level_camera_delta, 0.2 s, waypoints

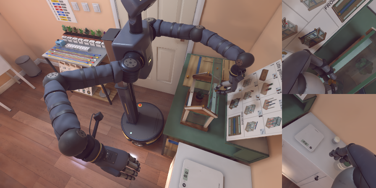R -114 555 109, 0 100 0, 96 0 -26, 96, tips 15 -12 123, 21 106 124, 4 106 125, -13 107 122, -28 104 102. L 412 655 512, -57 78 27, -69 -62 37, 6, tips 15 -36 125, 23 -56 125, 6 -57 125, -10 -42 56, -22 -42 50. Base. Camera 913, -6 79 61, 100 8 0

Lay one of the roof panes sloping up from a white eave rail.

R500499502t500500500i500500500r500500500 L500504501500500500494t500489497i499505498m500506497r500500500l501501501 B500500500
